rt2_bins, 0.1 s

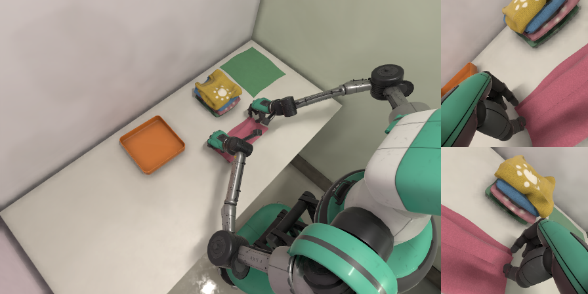R 514 -223 35, 4 -1 -100, 100 -3 4, 10, tips 15 28 124, 15 65 125, 7 43 74, -10 40 66, -21 39 59. L 518 -3 32, 3 0 -100, -99 14 -3, 11, tips 15 -29 124, 15 -65 126, 6 -44 74, -10 -40 66, -22 -39 59. Base. Camera 231 420 992, 26 -39 -88, -71 -69 10

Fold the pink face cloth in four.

0 129 127 132 128 128 127 228 128 128 128 128 128 128 128 128 128 128 128 128 128 128 128 129 129 132 128 128 128 228 128 128 128 128 128 128 128 128 128 128 128 128 128 128 128 128 128 128
